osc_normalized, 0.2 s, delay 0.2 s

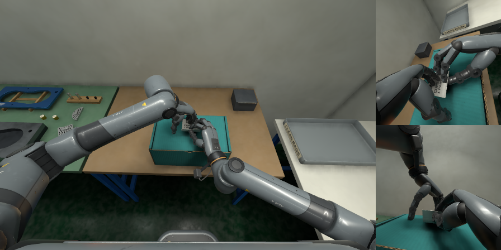R 490 -18 176, 63 57 -53, 72 -20 66, 5, tips 25 49 119, 25 61 124, 6 81 125, -16 81 121. L 524 19 168, -14 11 -98, -60 79 17, 74, tips 17 0 123, 28 -93 125, 6 -90 125, -17 -93 121. Base. Head 0 52. Camera 125 1 689, 62 0 -79, 0 -100 0

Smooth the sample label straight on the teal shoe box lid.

[0.000, 0.000, 0.000, 0.000, 0.000, 0.000, 1.00, 0.000, 0.000, 0.000, 0.000, 0.000, 0.000, 0.000, 0.000, 0.000, 0.000, 0.000, 0.000, 0.022, -0.067, 0.010, 0.000, 0.000, 0.000, -0.61, 0.000, 0.000, 0.000, 0.000, 0.000, 0.000, 0.000, 0.009, 0.001, 0.000, 0.000, 0.000, 0.000, 0.000, -0.001, 0.000, 0.000]
